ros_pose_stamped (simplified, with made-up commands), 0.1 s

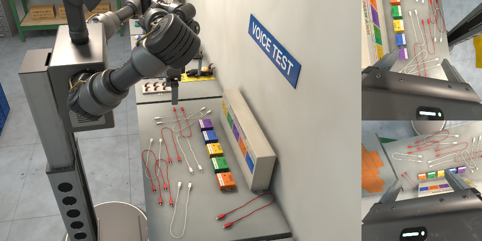R 344 -177 474, 0 0 -100, 0 100 0, 110. L 493 243 312, -18 -52 -83, -93 37 -3, 110. Base. Camera 180 -1137 1086, 16 78 -60, 98 -20 0
right_pose: {position: {x: 0.3444, y: -0.1767, z: 0.4737}, orientation: {x: 0.000, y: 1.000, z: 0.001, w: 0.001}}
right_gripper: {position: 0.1100}
left_pose: {position: {x: 0.4932, y: 0.2435, z: 0.3120}, orientation: {x: 0.534, y: -0.795, z: 0.174, w: 0.231}}
left_gripper: {position: 0.1100}
base: {forward: 0.0000, left: 0.0000, turn_left: 0.000}

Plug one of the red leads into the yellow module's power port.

right_pose: {position: {x: 0.3445, y: -0.1765, z: 0.4737}, orientation: {x: 0.000, y: 1.000, z: 0.001, w: 0.001}}
left_pose: {position: {x: 0.4857, y: 0.2225, z: 0.2958}, orientation: {x: 0.628, y: -0.724, z: 0.148, w: 0.245}}
left_gripper: {position: 0.0710}
